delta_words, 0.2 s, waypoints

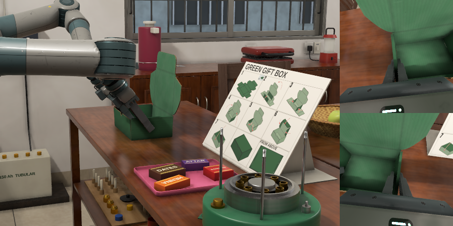R -70 398 1652, 54 81 23, 35 3 -93, 17. L -149 412 1853, 54 82 20, 35 0 -94, 9. Camera 439, 0 21 98, 100 0 0

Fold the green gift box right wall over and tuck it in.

R right 3 down 2 near 5 tipnear 2 close 17 L right 1 down 9 away 1 tipaway 0 close 9
